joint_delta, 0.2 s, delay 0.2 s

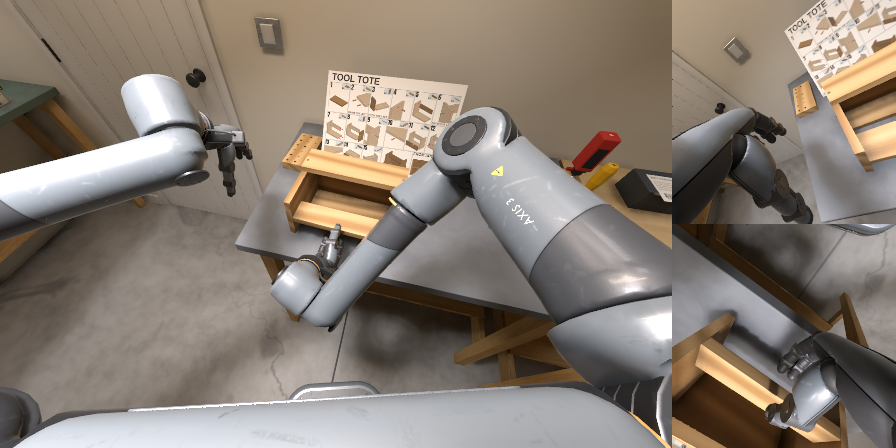R joints 89 18 -122 113 37 -93 -26, 482 -23 83, 93 -36 -1, -1 0 -100, 44, tips 17 16 123, 26 77 125, 6 77 125, -15 77 121. L joints 52 78 -52 130 53 -72 65, 557 190 245, 0 1 -100, -100 6 0, 96, tips 16 11 122, 29 -104 124, 6 -104 124, -18 -105 121. Torso joints 755. Base. Head -3 53. Camera 124 -3 621, 60 -3 -80, -5 -100 0

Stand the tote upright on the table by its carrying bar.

R506526489478485537480500t500500501i500500500m500500500r500500500 L500501500501500501500500t500500500i500500500m500500500r500500500 B500500500
